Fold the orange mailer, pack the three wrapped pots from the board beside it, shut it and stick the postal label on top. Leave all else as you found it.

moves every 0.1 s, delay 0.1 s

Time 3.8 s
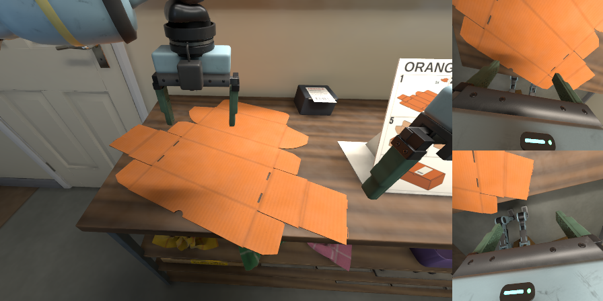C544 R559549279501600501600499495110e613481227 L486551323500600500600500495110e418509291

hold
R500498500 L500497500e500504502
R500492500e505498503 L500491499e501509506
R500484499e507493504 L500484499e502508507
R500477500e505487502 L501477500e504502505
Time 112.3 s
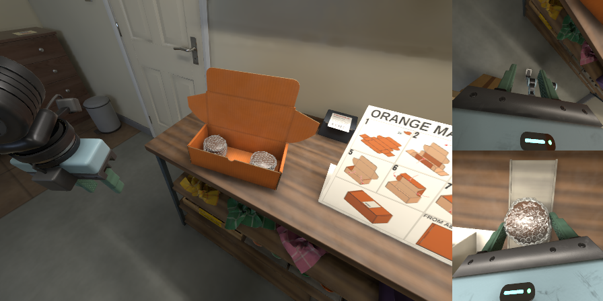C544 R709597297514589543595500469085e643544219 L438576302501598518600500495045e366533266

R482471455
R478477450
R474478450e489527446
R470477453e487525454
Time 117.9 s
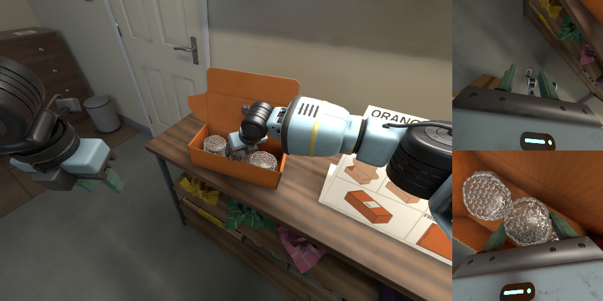C544 R510612366484589542594500535085e578550295 L438576302501598518600500495045e366533266

hold
hold
hold
hold
R500486500
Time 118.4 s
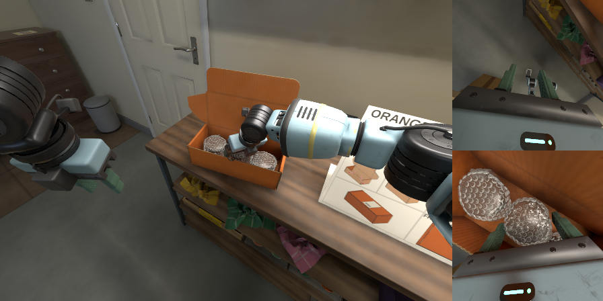C544 R510613366484589542594500535094e578551295 L438576302501598518600500495045e366533266

R500472500
R500460500
R500458499500499500496e503476500 L501500501500502500500
R501462493499494498500 L506498509500510500500
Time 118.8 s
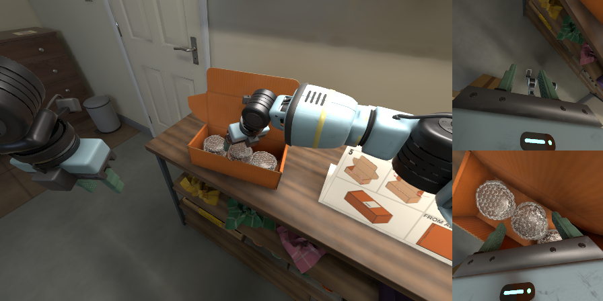C544 R510598365484589543593500536092e579543295 L438576302501598518600500494045e366533267

R504470485498488497489 L511496517500520500500
R518480474496480496500 L515495523499526501500
R534486465495474494493 L517495525499529501500
R545486462495472494500 L519495526500531501500e515497519
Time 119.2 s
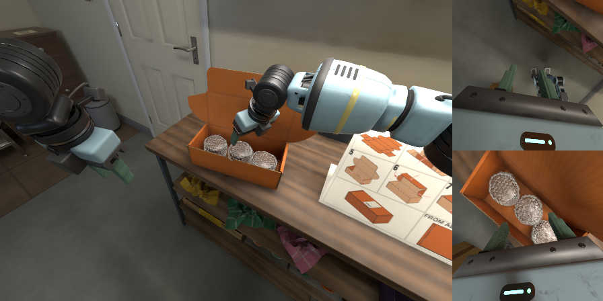C544 R515589357480591535583497555075e586538293 L443574309506599516594500465045e369533271

R549483465495475495493 L518495526500531500500e516497518
R551481468495477495500 L517495526500531500500e517498518
R552482471495478495493 L516495526500531501500
R555480473496477495500e536492472 L517494526500532501500
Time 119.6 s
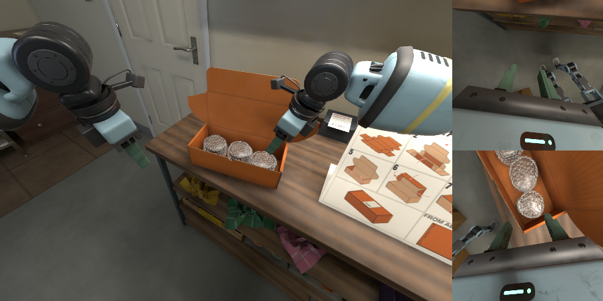C544 R536582342478595523558494582061e606535283 L450572320511599511568500427045e376532279

R555482474495476495491e532493472 L517495525500531501500
R553484477495474494500e524494477 L516495525500531500500
R549489481494472493493 L515496525500530500500
R534496490495473493500 L514496522500526501500
